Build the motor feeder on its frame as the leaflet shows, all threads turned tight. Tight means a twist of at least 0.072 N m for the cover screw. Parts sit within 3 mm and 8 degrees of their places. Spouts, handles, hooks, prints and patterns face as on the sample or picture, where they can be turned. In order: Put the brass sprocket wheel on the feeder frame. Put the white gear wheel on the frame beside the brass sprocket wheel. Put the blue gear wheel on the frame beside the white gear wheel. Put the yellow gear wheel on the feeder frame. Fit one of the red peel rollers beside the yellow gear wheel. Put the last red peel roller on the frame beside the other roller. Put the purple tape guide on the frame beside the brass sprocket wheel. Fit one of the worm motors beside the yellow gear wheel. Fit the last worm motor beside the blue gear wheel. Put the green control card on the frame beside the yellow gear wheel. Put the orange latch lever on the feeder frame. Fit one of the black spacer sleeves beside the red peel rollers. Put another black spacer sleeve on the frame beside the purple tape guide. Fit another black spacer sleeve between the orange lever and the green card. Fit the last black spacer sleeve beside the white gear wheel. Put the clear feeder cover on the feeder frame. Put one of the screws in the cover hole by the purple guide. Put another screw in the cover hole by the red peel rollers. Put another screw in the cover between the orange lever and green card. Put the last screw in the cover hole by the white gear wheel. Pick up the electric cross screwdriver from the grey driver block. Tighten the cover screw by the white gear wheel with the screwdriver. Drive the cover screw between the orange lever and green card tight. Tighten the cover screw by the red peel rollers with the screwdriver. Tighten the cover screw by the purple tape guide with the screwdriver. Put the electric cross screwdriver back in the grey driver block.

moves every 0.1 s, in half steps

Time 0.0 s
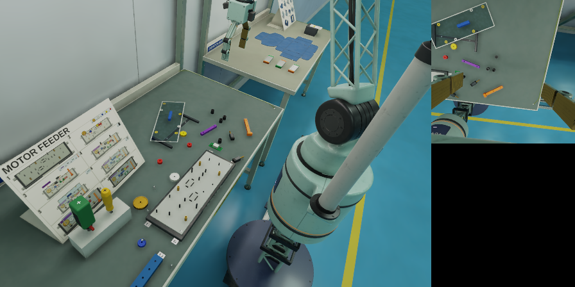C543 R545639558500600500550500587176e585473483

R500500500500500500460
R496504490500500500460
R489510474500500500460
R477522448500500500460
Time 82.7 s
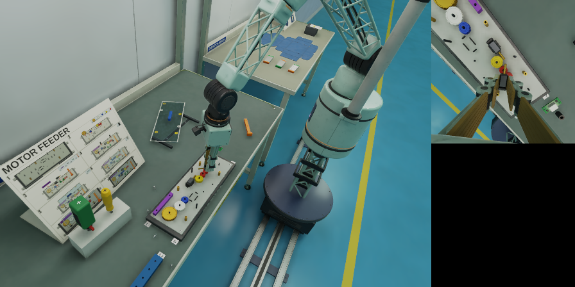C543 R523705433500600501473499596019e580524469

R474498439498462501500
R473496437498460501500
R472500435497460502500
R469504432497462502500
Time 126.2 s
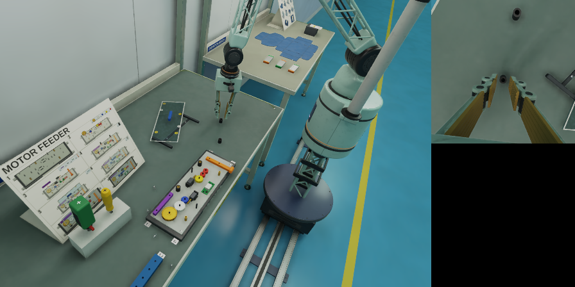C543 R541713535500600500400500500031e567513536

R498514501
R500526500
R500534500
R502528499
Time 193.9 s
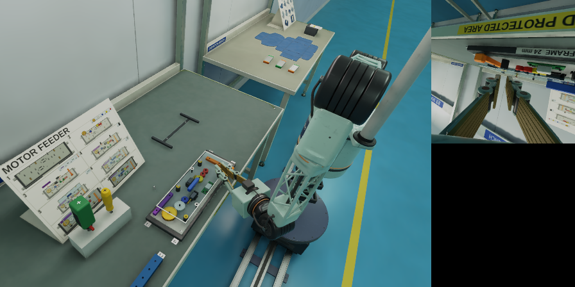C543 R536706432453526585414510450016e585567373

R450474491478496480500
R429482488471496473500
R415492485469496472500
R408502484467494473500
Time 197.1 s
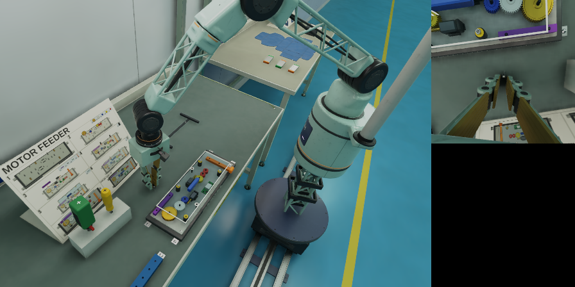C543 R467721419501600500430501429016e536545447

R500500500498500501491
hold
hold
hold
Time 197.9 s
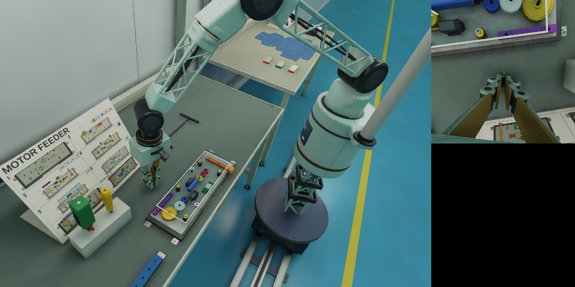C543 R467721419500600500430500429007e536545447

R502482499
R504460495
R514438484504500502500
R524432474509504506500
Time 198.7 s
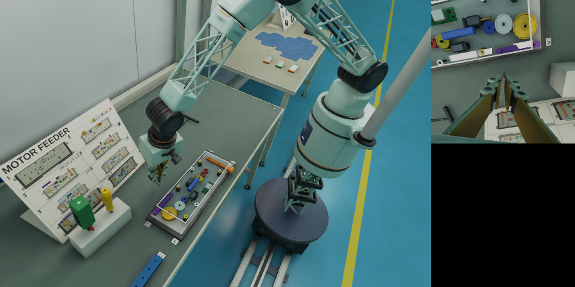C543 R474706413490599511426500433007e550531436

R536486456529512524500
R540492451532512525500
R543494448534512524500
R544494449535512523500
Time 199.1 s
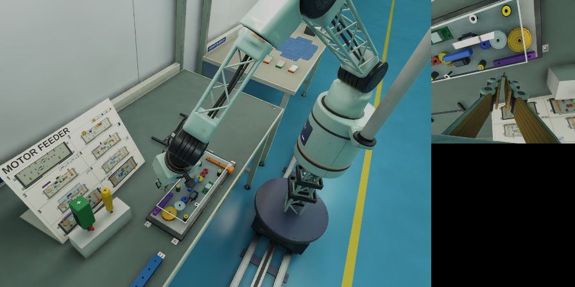C543 R482703403475591533420500440007e561532417

R544492449536514524500
R543492448536514524500
R544496446535512523500
R548494444537512522500
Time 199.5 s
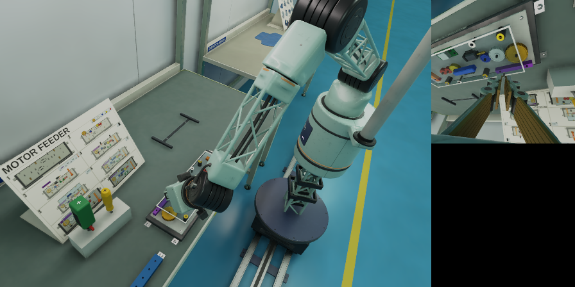C543 R491702392466576555415500448007e570544397

R550496443537512522500
R550500443539512521500
R547506450539512521500
R543512455538514519500
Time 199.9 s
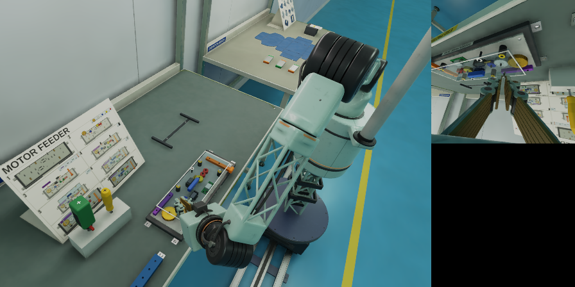C543 R501701381463556575410500456007e578564379

R533518466538512519500
R521524477538512516500
R513524487535510514500
R506522494525506510500
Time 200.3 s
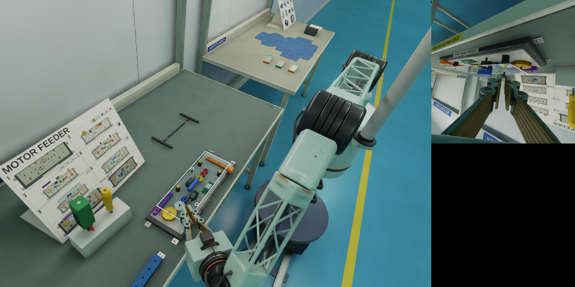C543 R506704375466533588407501464007e581592369

R504514500516502507500
R503512501508500505500
R500510500
R500506500
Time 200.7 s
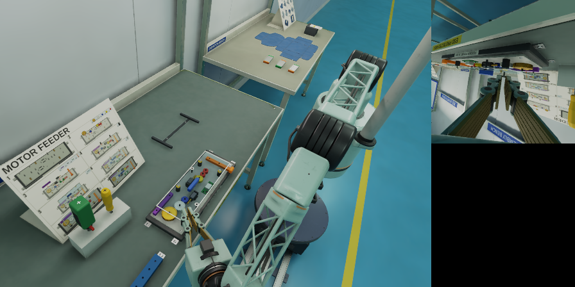C543 R506707375467526591406500466007e581601367

hold
hold
hold
R498502501
R498504501
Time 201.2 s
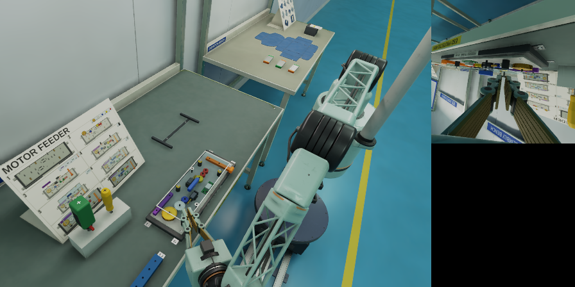C543 R506707375466526591406500465007e581601367

hold
R500504500
R500506500
R500506500
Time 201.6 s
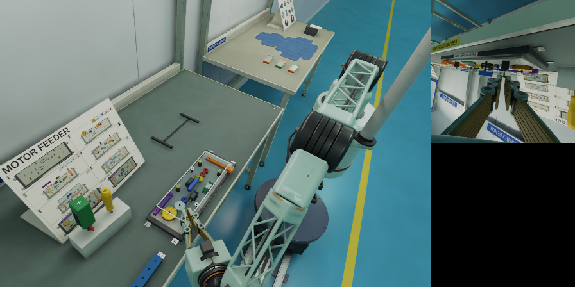C543 R506708375466526591406500465007e581602367

R500504500
hold
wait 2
R500502500
R500504500500500500507
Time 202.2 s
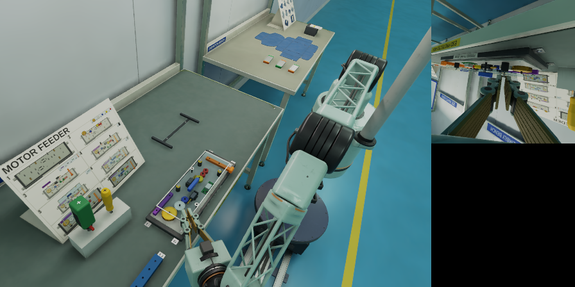C543 R506709375466526591406500465007e581603367

R500504500
hold
hold
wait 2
R500482500
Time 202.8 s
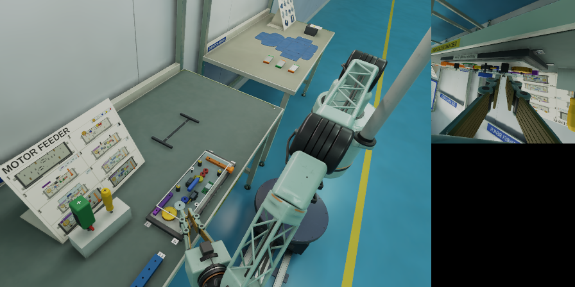C543 R506709375466526591406500465015e581603367

R496462498499500498540
R485446495491504496540
R471444492479508492540
R459452490469510488538
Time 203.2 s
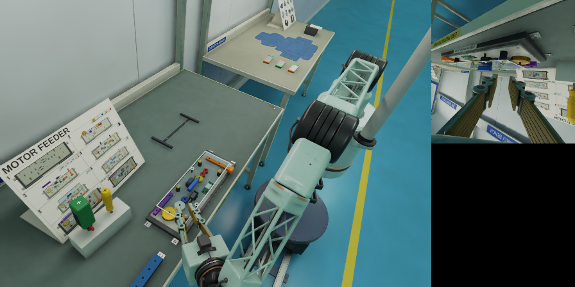C543 R503700375469532589406500467036e579593370

R452460487465512489500
R448468488462512488500
R448466488460512489500
R449464487459510490500
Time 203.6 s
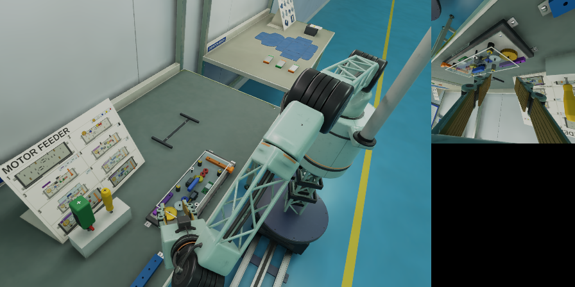C543 R493693372479555581403500475060e572578379

R448466485459510490500
R448468485460510492500
R447468486460512492500
R448466488460512492500
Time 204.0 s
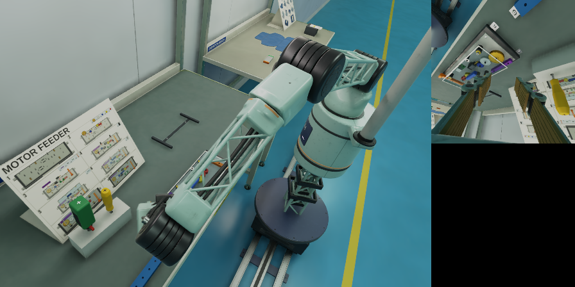C543 R483686369489576564402500483060e565566390

R447466486458512493500
R449468487457510496500
R448468485458510498500
R447464486458512498500
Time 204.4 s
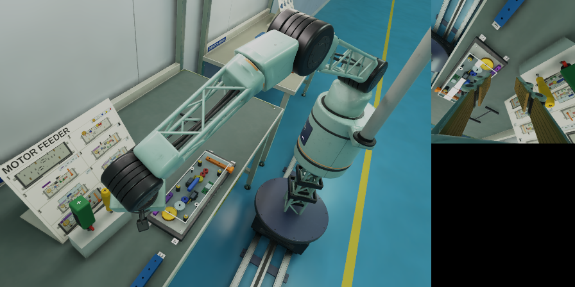C543 R473680366495589545401500490060e558557402

R443464484461516498500
R438460484466522498500
R435460482469530500500
R430458482472532501500
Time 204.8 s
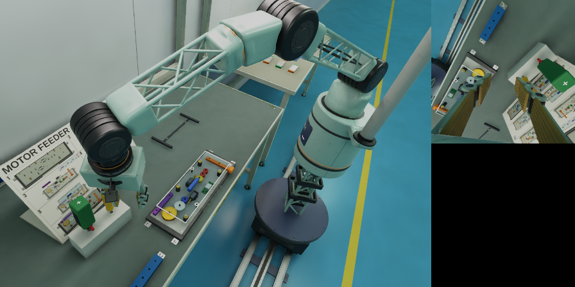C543 R460671363501598520400500506060e550555412

R430458482473532505500
R430458482473532505500
R431456484474532507500
R430458482475532509500
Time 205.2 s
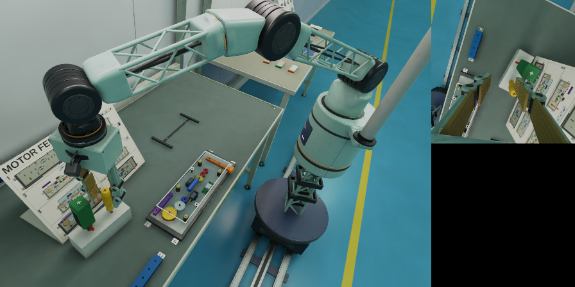C543 R445661359501600502404500528060e543559420

R431460479476532510500
R431460479474534511500
R433468483477532512500
R448500488483524511500
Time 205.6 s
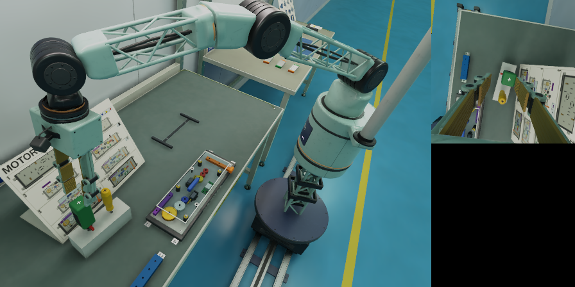C543 R431653356493599487413500550060e539561425

R465534489488514507500
R483550492493508504500
R493538497
R500520500498500504500
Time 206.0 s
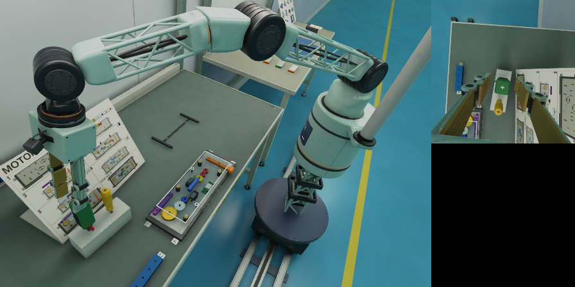C543 R427659354490598483417501556060e538563426

R500512500
R501504502
hold
hold
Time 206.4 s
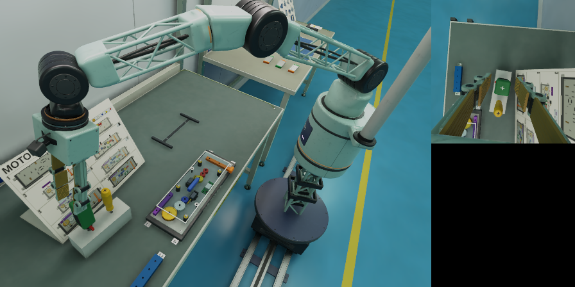C543 R427661354489598482417500555060e539561427

hold
R504508510503504501500
R509520518503506501500
R509540518
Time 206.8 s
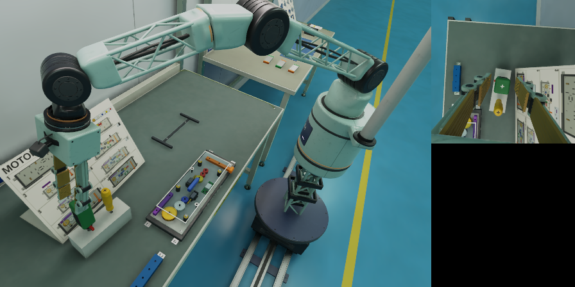C543 R428662356488598483418499557060e539559427

R505558511
R503570505
R503566501
R500548500
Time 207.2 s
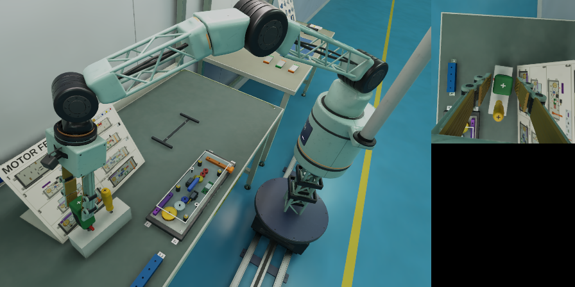C543 R429675358488598484418500557060e538561427

R500532500
R500514500
R500504500
R500504500
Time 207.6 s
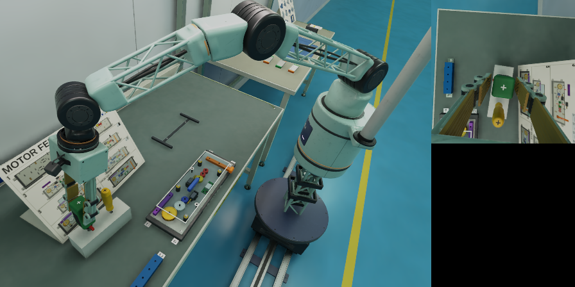C543 R428679358488598484418499557060e538563426

R500502500500502500470
hold
hold
hold
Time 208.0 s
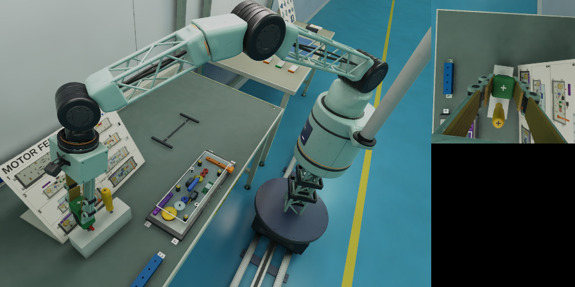C543 R428680358488598484419499558041e538563426

hold
hold
hold
hold
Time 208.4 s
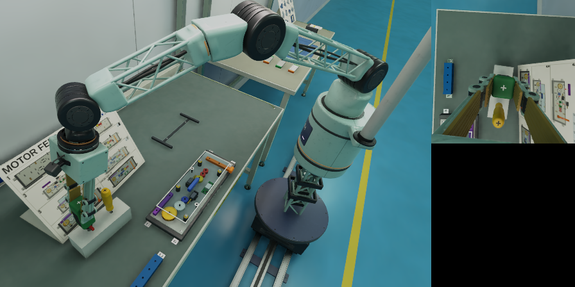C543 R428680358488598484419499558040e538563426

R500486500
R500470500
R500442500
R500422500
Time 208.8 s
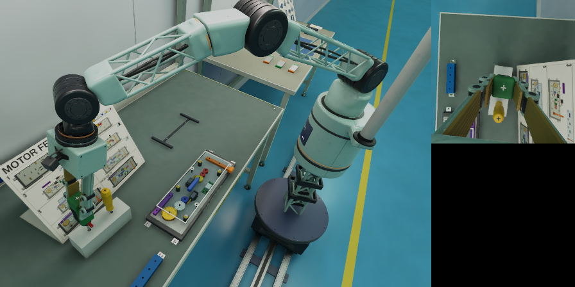C543 R428672358487598484419499558040e539560427

R500418500
R504430500
R517456504
R534470509
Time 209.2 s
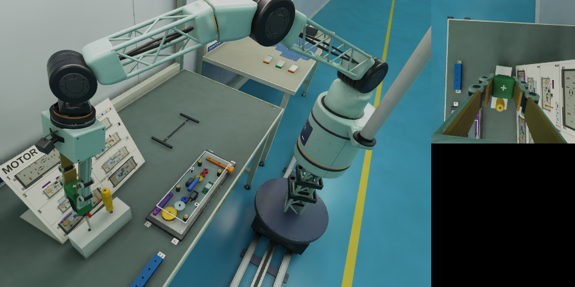C543 R430661358488598484419499558040e541553428

R561484519
R584494525
R601500529
R610504533
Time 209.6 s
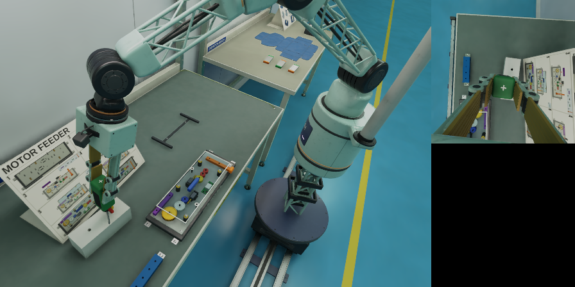C543 R447660363485597482419498558040e552532432

R615508534503498493500
R617510533
R615510534
R615512534
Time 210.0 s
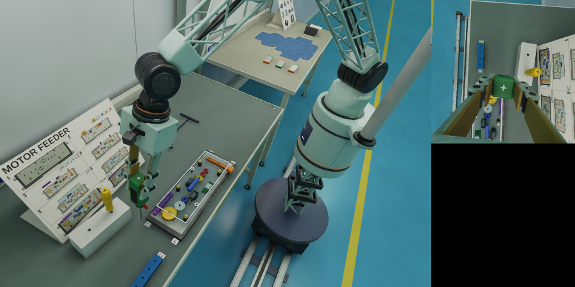C543 R471662370485597482419498558040e564513435

R615512534
R616512531
R611510530
R601508529
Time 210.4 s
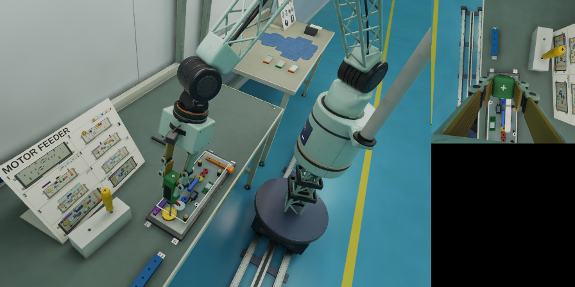C543 R494665376485597482419498558040e576501438

R580508523
R553506514
R528504506
hold
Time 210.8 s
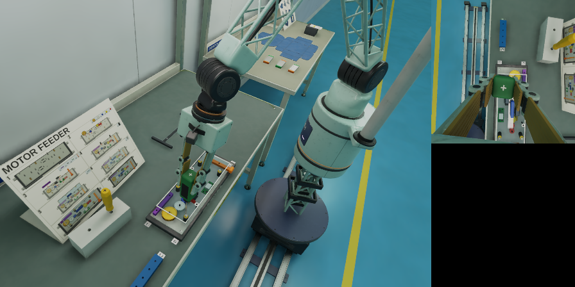C543 R505666379487598483418499558040e581496439

R500500500
hold
hold
hold
R500504500
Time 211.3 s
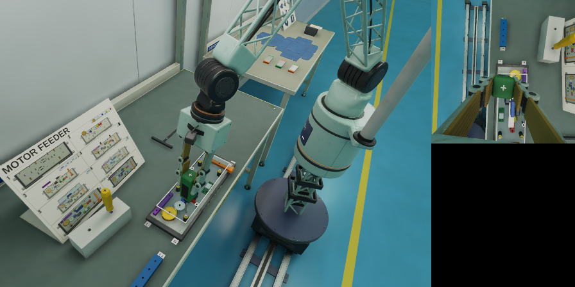C543 R504666379488598483418500558040e581497439

R500508500498500501500
R500512500
R500510500
R499508498
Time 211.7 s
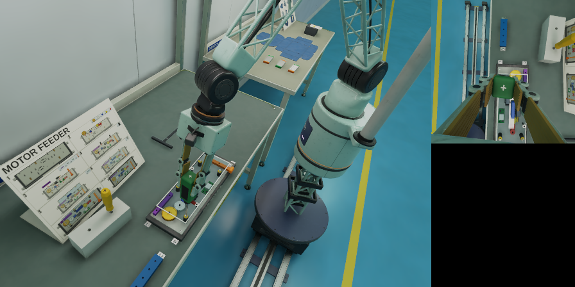C543 R504668379488598483418500558040e580497438

R500510500
R500512500
hold
hold
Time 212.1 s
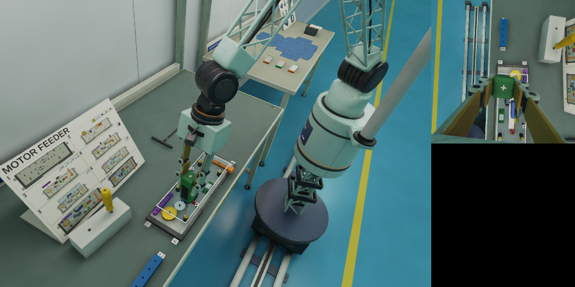C543 R504668379488598482418500558041e580497438

hold
hold
hold
hold
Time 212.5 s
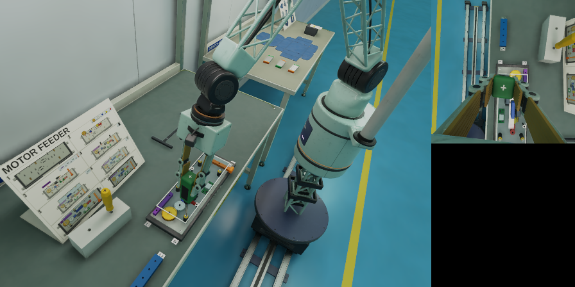C543 R504668379488598483418500558040e580498438

R500510500
hold
hold
R500510500
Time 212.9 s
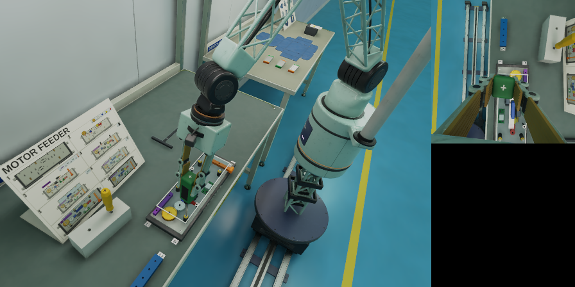C543 R504668379488598483418500558040e580498438

hold
R500510500
hold
R500510500
